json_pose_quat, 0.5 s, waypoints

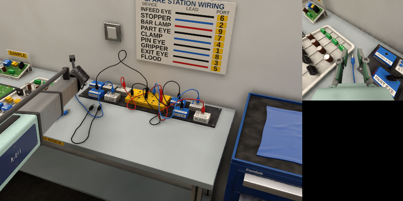R 919 370 77, 60 62 -50, 72 -69 1, 28. Base. Camera -130 -475 753, 79 33 -52, 39 -92 1
{"arm": {"position": [0.919, 0.370, 0.077], "rotation": [0.192, -0.796, -0.341, -0.462], "gripper": 0.028}, "base": [0.000, 0.000, 0.000]}

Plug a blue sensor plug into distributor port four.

{"arm": {"position": [0.918, 0.371, 0.019], "rotation": [0.193, -0.799, -0.339, -0.458]}}
